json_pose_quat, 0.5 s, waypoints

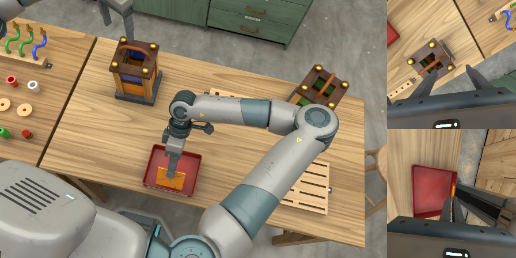R 331 -139 95, -50 0 -86, -86 1 50, 5. L 715 139 255, 0 0 -100, 43 90 0, 91. Base. Camera 74 -196 1053, 41 2 -91, 22 -97 8
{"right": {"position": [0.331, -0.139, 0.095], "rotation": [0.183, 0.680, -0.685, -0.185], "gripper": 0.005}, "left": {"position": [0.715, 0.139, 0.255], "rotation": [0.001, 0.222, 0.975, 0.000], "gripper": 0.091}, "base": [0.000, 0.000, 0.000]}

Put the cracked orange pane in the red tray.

{"right": {"position": [0.330, -0.140, 0.064], "rotation": [0.182, 0.677, -0.690, -0.182], "gripper": 0.000}, "left": {"position": [0.674, 0.257, 0.258], "rotation": [-0.002, 0.221, 0.975, 0.000], "gripper": 0.128}}
